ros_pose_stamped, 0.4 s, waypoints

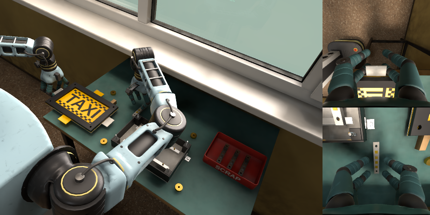R 546 -30 55, 0 -1 -100, 0 100 -1, 29, tips 19 -23 131, 19 22 131, -19 22 131, -19 -22 131. L 395 318 14, 0 0 -100, 100 2 0, 25, tips 19 20 131, 19 -20 131, -19 -21 131, -19 20 131. Base. Camera -11 -420 731, 62 32 -72, 55 -83 10
right_pose: {position: {x: 0.5463, y: -0.0300, z: 0.0549}, orientation: {x: 0.002, y: -1.000, z: 0.003, w: 0.002}}
right_gripper: {position: 0.0285}
right_thumb: {thumb_x: 0.0188, thumb_y: -0.0225, thumb_z: 0.1311}
right_index: {index_x: 0.0186, index_y: 0.0222, index_z: 0.1311}
right_middle: {middle_x: -0.0186, middle_y: 0.0218, middle_z: 0.1312}
right_ring: {ring_x: -0.0186, ring_y: -0.0217, ring_z: 0.1314}
left_pose: {position: {x: 0.3950, y: 0.3178, z: 0.0137}, orientation: {x: -0.701, y: -0.713, z: 0.002, w: 0.001}}
left_gripper: {position: 0.0247}
left_thumb: {thumb_x: 0.0188, thumb_y: 0.0204, thumb_z: 0.1308}
left_index: {index_x: 0.0186, index_y: -0.0204, index_z: 0.1309}
left_middle: {middle_x: -0.0186, middle_y: -0.0205, middle_z: 0.1306}
left_ring: {ring_x: -0.0186, ring_y: 0.0204, ring_z: 0.1308}
base: {forward: 0.0000, left: 0.0000, turn_left: 0.000}

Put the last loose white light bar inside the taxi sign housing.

right_pose: {position: {x: 0.5439, y: -0.0294, z: 0.0289}, orientation: {x: 0.002, y: -1.000, z: 0.001, w: 0.002}}
right_gripper: {position: 0.0284}
right_thumb: {thumb_x: 0.0188, thumb_y: -0.0226, thumb_z: 0.1311}
right_index: {index_x: 0.0186, index_y: 0.0226, index_z: 0.1307}
right_middle: {middle_x: -0.0186, middle_y: 0.0221, middle_z: 0.1308}
right_ring: {ring_x: -0.0186, ring_y: -0.0217, ring_z: 0.1315}
left_pose: {position: {x: 0.3951, y: 0.3176, z: 0.0143}, orientation: {x: -0.701, y: -0.713, z: 0.001, w: 0.001}}
left_gripper: {position: 0.0251}
left_thumb: {thumb_x: 0.0188, thumb_y: 0.0206, thumb_z: 0.1308}
left_index: {index_x: 0.0186, index_y: -0.0207, index_z: 0.1309}
left_middle: {middle_x: -0.0186, middle_y: -0.0160, middle_z: 0.1296}
left_ring: {ring_x: -0.0186, ring_y: 0.0166, ring_z: 0.1297}
base: {forward: 0.0000, left: -0.0001, turn_left: 0.000}
